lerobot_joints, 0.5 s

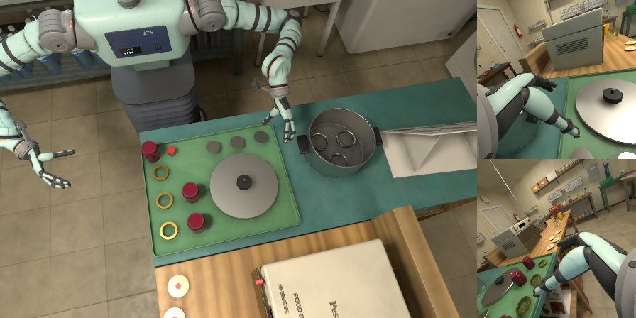R joints 3 72 0 118 120 -28 46, 461 -260 191, 14 95 -28, 99 -14 0, 81, tips 13 -10 103, 18 89 104, 3 90 105. L joints -4 70 19 130 71 -76 96, 443 382 159, 35 -36 -86, -84 -52 -12, 81, tips 13 10 103, 18 -89 104, 3 -90 105. Torso joints 252. Base. Camera 896 135 1085, -38 11 -92, 20 98 3
{"right_j1.pos": 3.3, "right_j2.pos": 72.0, "right_j3.pos": -0.2, "right_j4.pos": 118.4, "right_j5.pos": 119.8, "right_j6.pos": -27.6, "right_j7.pos": 45.5, "right_grip.pos": 100, "right_thumb_x.pos": 12.7, "right_thumb_y.pos": -10.4, "right_thumb_z.pos": 103.3, "right_index_x.pos": 17.8, "right_index_y.pos": 89.1, "right_index_z.pos": 104.2, "right_middle_x.pos": 3.4, "right_middle_y.pos": 89.7, "right_middle_z.pos": 105.3, "left_j1.pos": -4.0, "left_j2.pos": 70.2, "left_j3.pos": 18.6, "left_j4.pos": 130.3, "left_j5.pos": 71.4, "left_j6.pos": -76.1, "left_j7.pos": 96.1, "left_grip.pos": 100, "left_thumb_x.pos": 12.7, "left_thumb_y.pos": 10.4, "left_thumb_z.pos": 103.3, "left_index_x.pos": 17.8, "left_index_y.pos": -89.1, "left_index_z.pos": 104.2, "left_middle_x.pos": 3.4, "left_middle_y.pos": -89.6, "left_middle_z.pos": 105.2, "t1.pos": 251.9, "forward.pos": 0.0, "left.pos": 0.0, "turn_left.pos": 0.0}

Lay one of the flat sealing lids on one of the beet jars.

{"right_j1.pos": 3.3, "right_j2.pos": 72.1, "right_j3.pos": -0.2, "right_j4.pos": 118.4, "right_j5.pos": 119.8, "right_j6.pos": -27.5, "right_j7.pos": 45.6, "right_grip.pos": 100, "right_thumb_x.pos": 12.6, "right_thumb_y.pos": -10.3, "right_thumb_z.pos": 103.3, "right_index_x.pos": 17.8, "right_index_y.pos": 89.0, "right_index_z.pos": 104.3, "right_middle_x.pos": 3.4, "right_middle_y.pos": 89.6, "right_middle_z.pos": 105.3, "left_j1.pos": -3.8, "left_j2.pos": 70.0, "left_j3.pos": 18.3, "left_j4.pos": 130.2, "left_j5.pos": 75.0, "left_j6.pos": -79.1, "left_j7.pos": 98.9, "left_grip.pos": 100, "left_thumb_x.pos": 12.7, "left_thumb_y.pos": 10.3, "left_thumb_z.pos": 103.3, "left_index_x.pos": 17.8, "left_index_y.pos": -89.0, "left_index_z.pos": 104.3, "left_middle_x.pos": 3.4, "left_middle_y.pos": -89.5, "left_middle_z.pos": 105.3, "t1.pos": 251.6, "forward.pos": 0.0, "left.pos": -0.2, "turn_left.pos": 0.0}
